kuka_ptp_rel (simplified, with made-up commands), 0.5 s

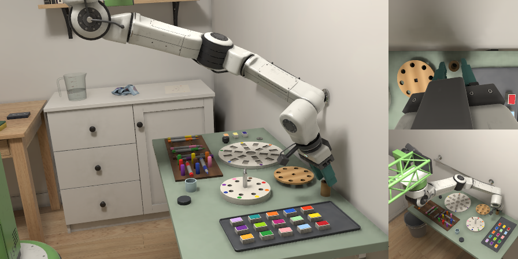R joints -1 74 107 50 -58 -57 -76, 951 -252 816, 46 8 -88, 17 -99 0, 38. Torso joints 487. Base. Camera 403 -1222 1334, 16 93 -32, 98 -19 -5

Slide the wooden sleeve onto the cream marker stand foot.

PTP_REL {A1 1.19, A2 -2.03, A3 -0.56, A4 -3.26, A5 0.74, A6 1.66, A7 1.08}
GRIP(0.0)
